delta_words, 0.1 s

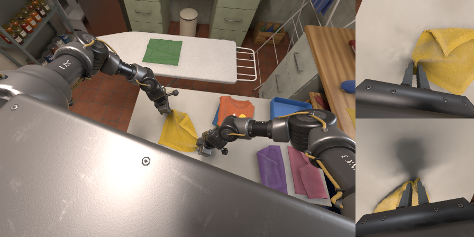R 114 813 220, -25 97 6, -24 0 -97, 14. L -51 791 434, 27 96 3, 10 0 -100, 11. Base. Camera 1619, 0 90 44, 100 0 0

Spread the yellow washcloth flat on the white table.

R right 2 near 3 open 11 L left 2 down 2 ccw 1 tipright 3 close 5 B500500500
